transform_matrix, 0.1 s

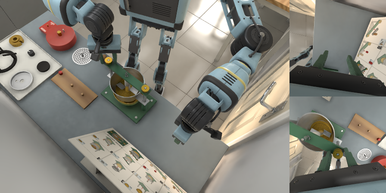R 424 -53 219, 0 1 -100, 34 -94 -1, 40. L 593 307 153, 0 1 -100, 93 -36 0, 60. Base. Camera 832 217 884, -42 -11 -90, -32 95 3
right matrix: 0.939 0.344 0.001 0.424 0.344 -0.939 0.010 -0.053 0.004 -0.009 -1.000 0.219; gripper: 0.040
left matrix: 0.365 0.931 0.000 0.593 0.931 -0.365 0.005 0.307 0.005 -0.002 -1.000 0.153; gripper: 0.060
base: 0.000 0.000 0.000

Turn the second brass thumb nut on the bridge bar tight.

right matrix: 0.700 0.714 -0.004 0.424 0.714 -0.700 0.010 -0.053 0.004 -0.009 -1.000 0.219
